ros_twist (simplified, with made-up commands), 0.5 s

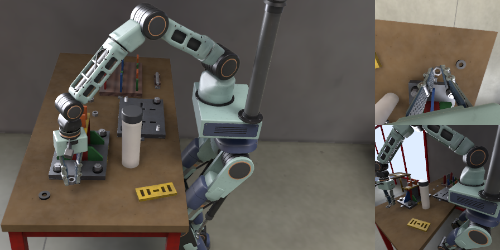R 534 290 827, 2 0 -100, 94 34 2, 23. Base. Camera 347 1423 1839, -13 -82 -56, -99 9 10

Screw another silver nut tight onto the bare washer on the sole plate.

twist: {linear: {x: -0.069, y: -0.155, z: 0.158}, angular: {x: 0.00, y: 0.02, z: 0.43}}
gripper: {position: 0.014}
cmd_vel: {linear: {x: 0.000, y: 0.000}, angular: {z: 0.000}}
